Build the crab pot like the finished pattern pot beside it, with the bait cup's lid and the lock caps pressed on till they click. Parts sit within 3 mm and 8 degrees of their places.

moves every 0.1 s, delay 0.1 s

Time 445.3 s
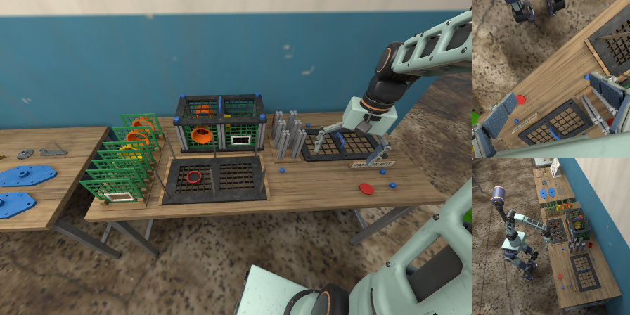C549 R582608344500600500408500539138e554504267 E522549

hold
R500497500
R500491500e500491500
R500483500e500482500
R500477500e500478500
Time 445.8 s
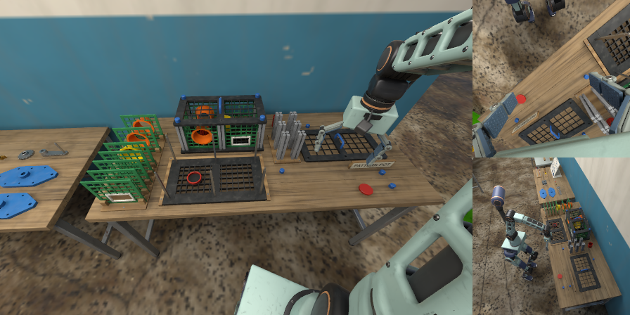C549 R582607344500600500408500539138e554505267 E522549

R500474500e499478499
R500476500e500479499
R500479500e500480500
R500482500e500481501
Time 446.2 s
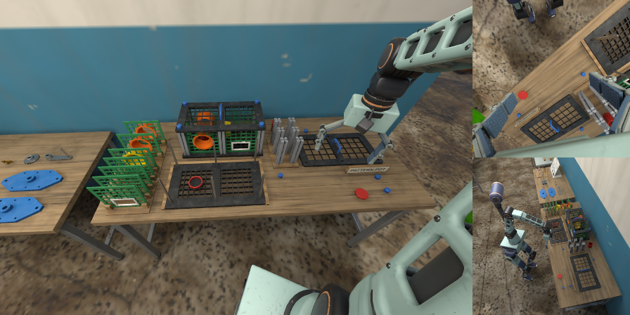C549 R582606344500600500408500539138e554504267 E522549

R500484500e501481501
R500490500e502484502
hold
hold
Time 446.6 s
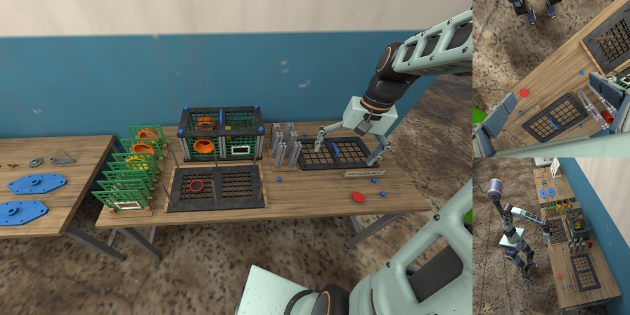C549 R582608344500600500408500539138e554504267 E522549

hold
hold
hold
R508508499500501500460
R517517498500502500460
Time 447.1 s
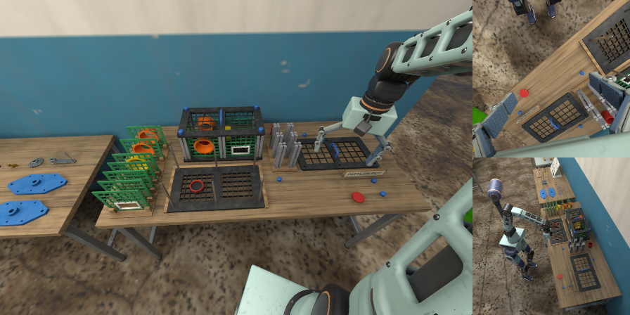C549 R582608344500600500408500539138e554504267 E522549

R527527497500503500460
R534534496500504500460
R538539495500505500460
R539540496500505500460
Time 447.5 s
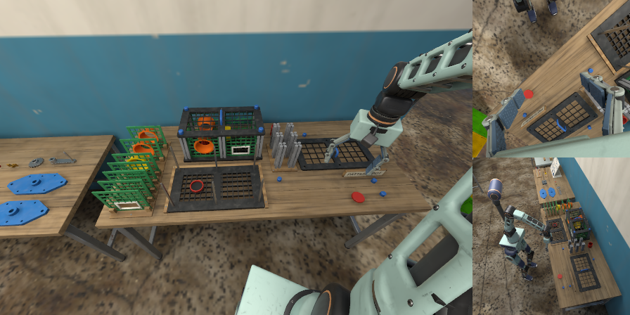C549 R593619342500600500410500543107e561506273 E522549

R539540496500505499460
R538539496501505499460
R537538495501505499466
R534534496500504500500
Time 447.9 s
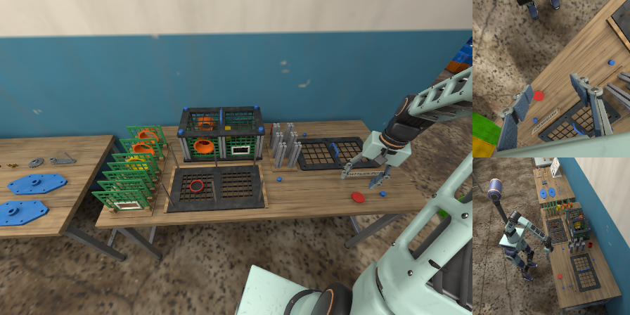C549 R610637340499600500413500550073e572514281 E522549

R527527497500503500500
R518518498501502499500
R509508498
hold
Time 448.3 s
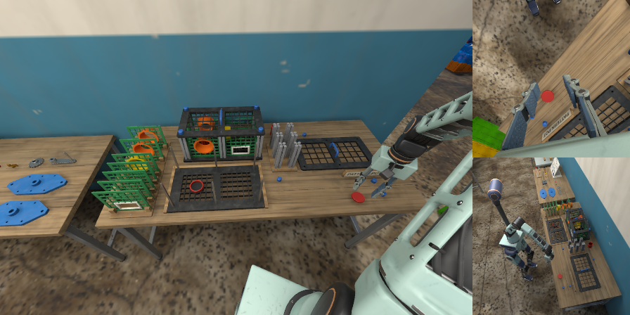C549 R622649338499600500416499554052e581522286 E522549

hold
hold
hold
hold
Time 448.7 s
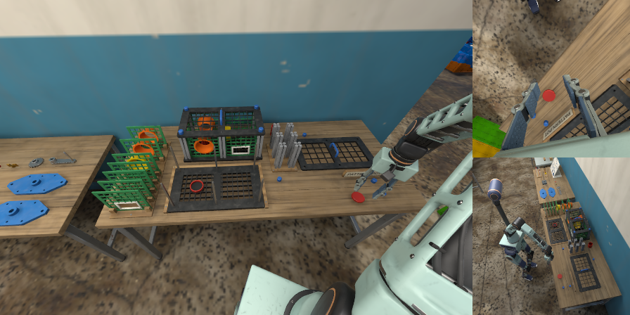C549 R623649338500600500416500554052e582522286 E522549

B501500503
B506499512
B512498525
B519498538
B524498550
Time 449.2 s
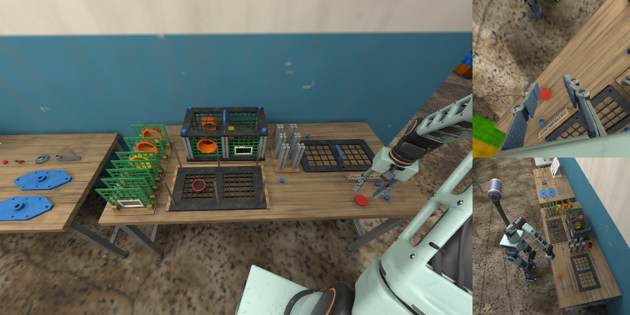C549 R623649338500600501416500554052e582522286 E522549

B529498560
B533497567
B535497572
B536497575
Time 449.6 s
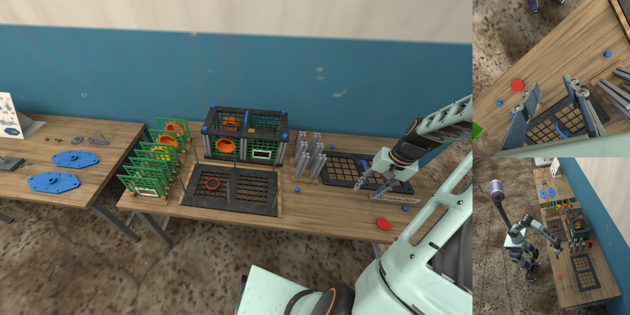C549 R622649338500600500416500554052e582522286 E522549

B535498573
B534498570
R500500500 B532498565
B528498558
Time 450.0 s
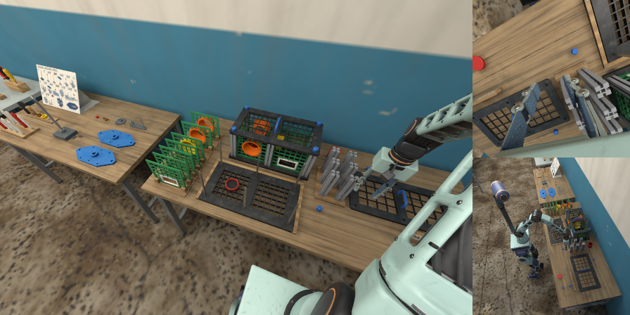C549 R622649338500600500416500554052e582522286 E522549

B523498549
B517498537
B511498525
B506499512
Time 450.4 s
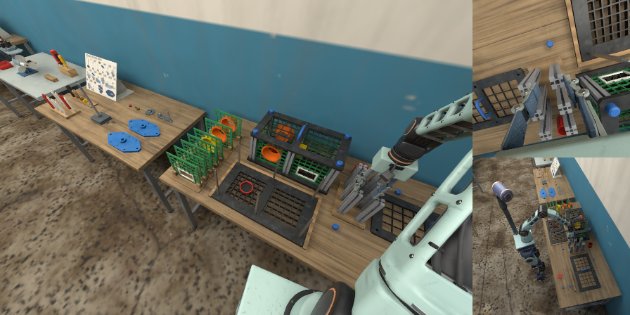C549 R622649338500600500416500554052e582522286 E522549

hold
hold
hold
hold
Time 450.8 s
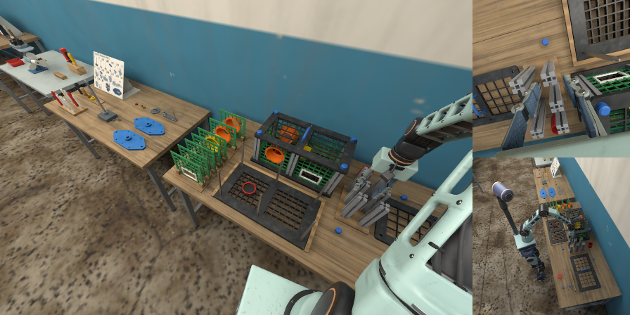C549 R622649338500600500416500554052e582522286 E522549

hold
E488500
E462501
E428502
E398503
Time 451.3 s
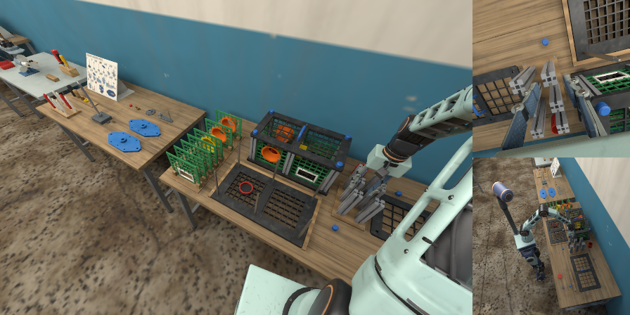C549 R617649345500600500413500550052e579522290 E519549

E382503
E385503
E406502
E440502
